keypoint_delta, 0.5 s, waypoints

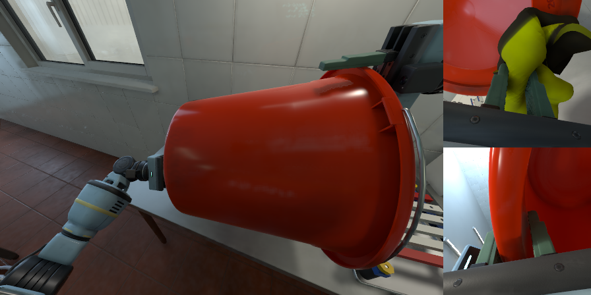R 168 68 253, -98 14 15, 14 99 -3, 28. L -114 374 310, 99 -5 -16, -4 87 -49, 22. Base. Head 0 40. Camera 616, 0 64 77, 100 0 0

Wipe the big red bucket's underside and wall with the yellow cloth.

R500502499504519500494463502 L484478418502496513498504485 B500500500
